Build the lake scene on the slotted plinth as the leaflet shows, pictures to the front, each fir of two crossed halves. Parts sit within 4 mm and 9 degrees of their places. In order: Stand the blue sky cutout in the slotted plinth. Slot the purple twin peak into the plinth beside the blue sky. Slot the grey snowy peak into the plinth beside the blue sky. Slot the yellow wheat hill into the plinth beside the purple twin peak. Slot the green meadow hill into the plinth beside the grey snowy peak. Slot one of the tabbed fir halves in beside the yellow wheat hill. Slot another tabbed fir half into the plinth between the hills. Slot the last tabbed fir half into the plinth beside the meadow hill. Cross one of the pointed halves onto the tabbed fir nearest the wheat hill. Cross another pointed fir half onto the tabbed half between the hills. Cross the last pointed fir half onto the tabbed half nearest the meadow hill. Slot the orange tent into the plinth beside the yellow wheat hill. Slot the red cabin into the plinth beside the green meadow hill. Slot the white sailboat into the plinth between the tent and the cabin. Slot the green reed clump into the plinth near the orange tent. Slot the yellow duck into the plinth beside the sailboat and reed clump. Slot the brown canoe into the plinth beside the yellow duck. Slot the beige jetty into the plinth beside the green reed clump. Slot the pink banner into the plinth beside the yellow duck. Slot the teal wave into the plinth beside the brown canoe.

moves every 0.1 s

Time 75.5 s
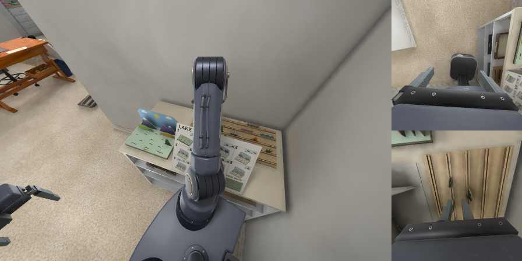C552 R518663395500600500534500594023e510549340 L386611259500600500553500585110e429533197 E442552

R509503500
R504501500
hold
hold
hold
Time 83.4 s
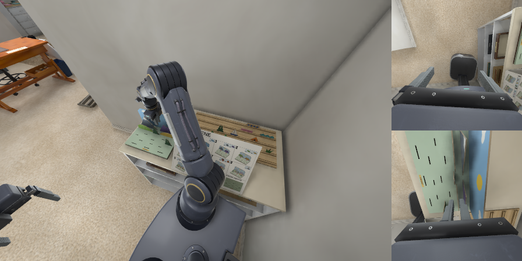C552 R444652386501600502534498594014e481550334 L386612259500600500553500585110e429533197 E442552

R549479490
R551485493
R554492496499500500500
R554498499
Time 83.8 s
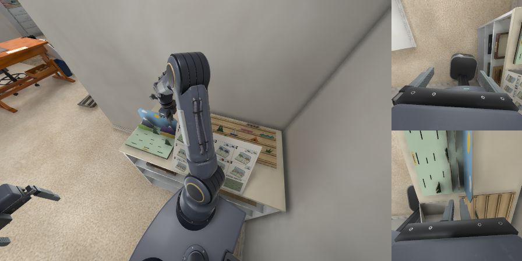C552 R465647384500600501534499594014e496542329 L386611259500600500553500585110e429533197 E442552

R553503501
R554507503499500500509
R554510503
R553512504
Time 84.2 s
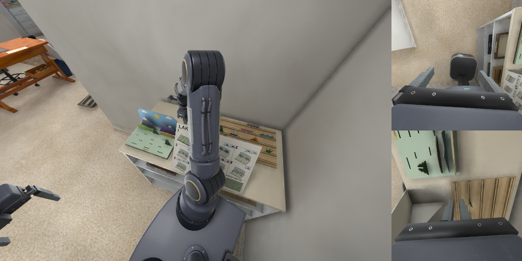C552 R488650386500600500534500594014e505541328 L386611259500600500553500585110e429533197 E442552

R552512503
R553512502
R552512502e515505507
R552513501500500500500
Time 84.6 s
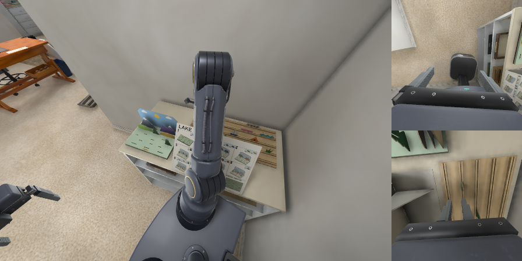C552 R511656387500600500534500594023e511542331 L386611259500600500553500585110e429533197 E442552

R552513501
R549512500
R543510499
R538509499
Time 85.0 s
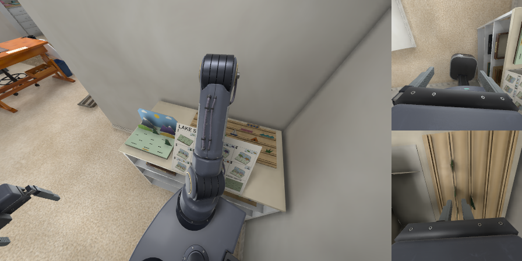C552 R531662387500600500534500594023e516545335 L386611259500600500553500585110e429533197 E442552

R530506499
R524505499
R517503498
R511502498
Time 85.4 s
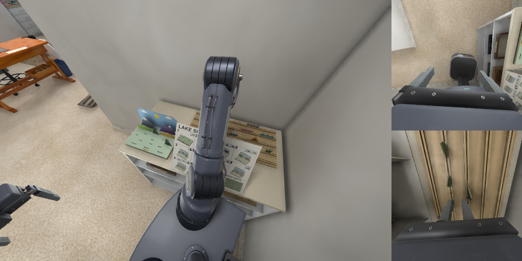C552 R540664387500600500534500594023e519548338 L386611259500600500553500585110e429533197 E442552

hold
hold
R500499499
hold
R501499500
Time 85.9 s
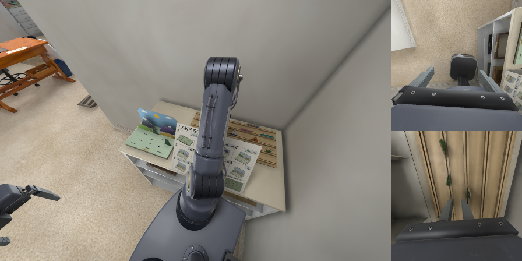C552 R541664388500600500534500594023e519548338 L386611259500600500553500585110e429533197 E442552

R503501505
R505505511
R508510517
R509513520
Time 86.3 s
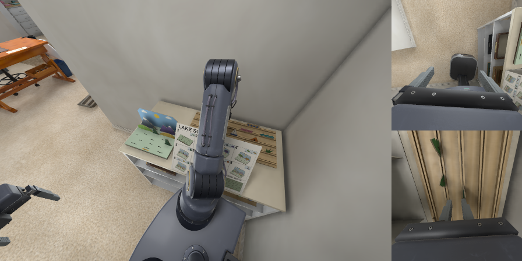C552 R543667392500600500534500594023e519552343 L386611259500600500553500585110e429533197 E442552

R507517514
R503519506
R501515501
R501510499
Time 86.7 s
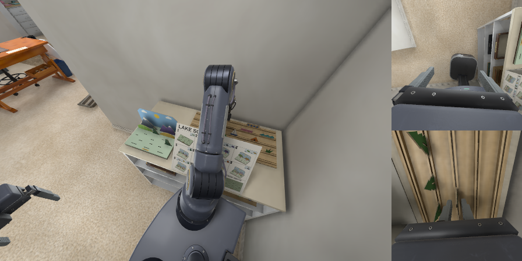C552 R544674397500600500534500594023e520558349 L386611259500600500553500585110e429533197 E442552

R501504499
R500501499
hold
R500499498500500500478
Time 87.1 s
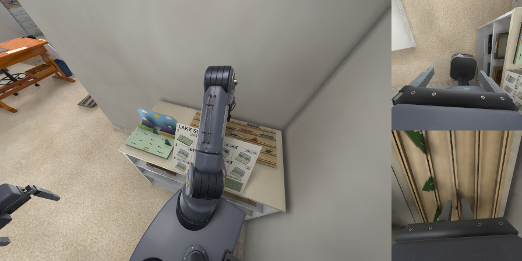C552 R544676397500600500534500594023e520559350 L386611259500600500553500585110e429533197 E442552

hold
hold
hold
hold
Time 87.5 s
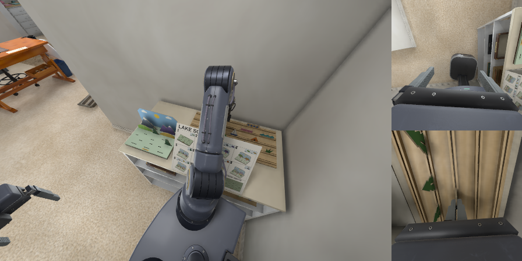C552 R545676397500600500534500594003e520559350 L386611259500600500553500585110e429533197 E442552

hold
R500498499
R500492499
R500485499
R496479497
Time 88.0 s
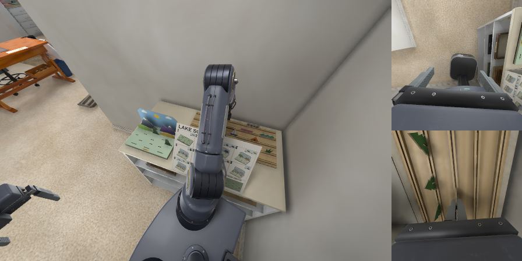C552 R544672397500600500534500594003e520558348 L386611259500600500553500585110e429533197 E442552

R489476496
R477473494
R467472491
R459474489
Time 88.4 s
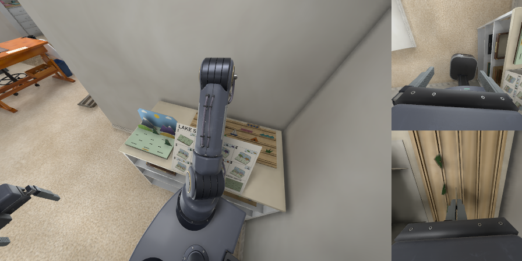C552 R533661394500600500534500594003e516550340 L386611259500600500553500585110e429533197 E442552

R455476488
R452478488
R451480488
R451482489
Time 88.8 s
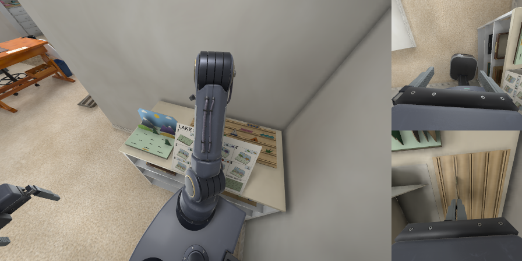C552 R512652390500600500534500594003e512542331 L386611259500600500553500585110e429533197 E442552

R451484489
R450486490
R450488491
R448491491e492499499
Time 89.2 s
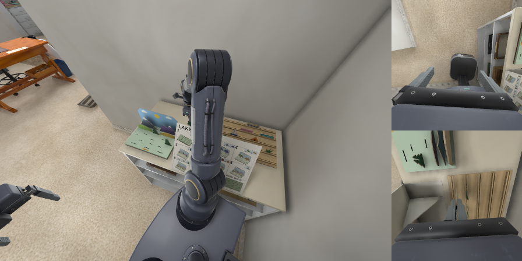C552 R490646386500600500534500594003e509539327 L386611259500600500553500585110e429533197 E442552

R448493492
R449495494
R448498494
R447501495
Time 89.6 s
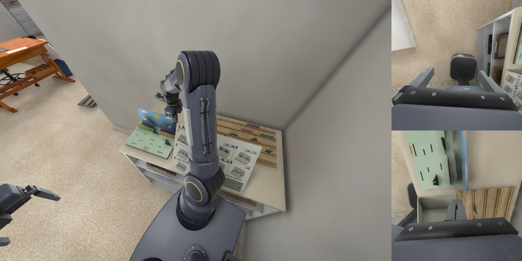C552 R468645383500600500534500594003e502541328 L386612259500600500553500585110e429533197 E442552

R448503497
R447505499
R449507500
R448510501
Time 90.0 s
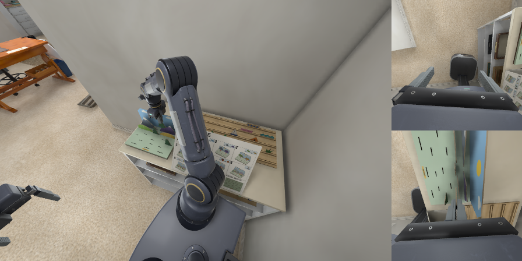C552 R445648383500600500534500594003e488546332 L386611259500600500553500585110e429533197 E442552

R450512501
R449513502
R450514503
R450516504
